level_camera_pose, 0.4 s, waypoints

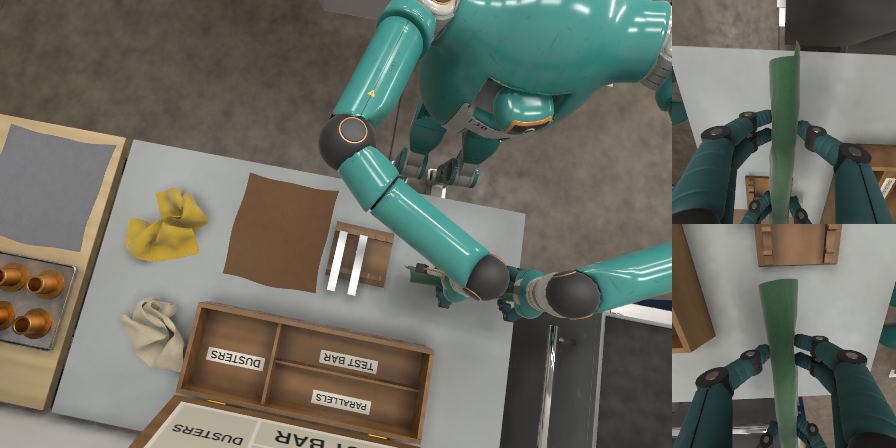R 233 819 16, 0 100 0, 20 0 98, 23, tips 0 -22 146, 12 18 147, -12 18 146. L 365 818 -12, 0 100 0, -21 0 -98, 22, tips 0 21 146, 12 -19 147, -12 -19 147. Base. Camera 1804, 0 99 17, 100 0 0
R558705254500600500520500598023t500500500i500500500m500500500 L591705247500600500479500402022t500500500i500500500m500500500 B500500500

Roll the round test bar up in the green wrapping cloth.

R558705252500600500520500598008t500530486i500479491m500479491 L591705244500600500480500402008t500470486i500523491m500523490
